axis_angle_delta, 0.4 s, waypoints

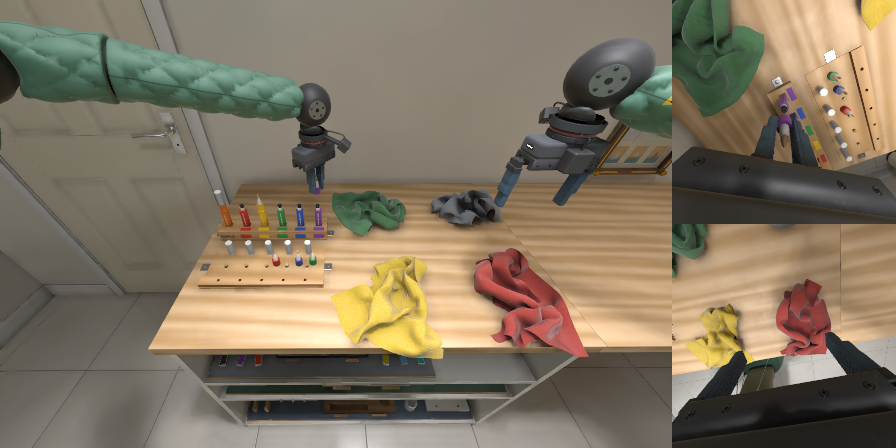R 536 -400 260, 0 0 -100, 0 -100 0, 110. L 736 32 175, 0 0 -100, -75 67 0, 20. Base. Camera 146 -6 531, 77 -2 -64, -3 -100 0

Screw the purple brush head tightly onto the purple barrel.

right position: 0.0 0.0 0.0; rotation: -0.62 -0.79 0.04 0.1
left position: 0.0 0.0 -3.6; gripper: 0.0
base: 0.0 0.0 0.0
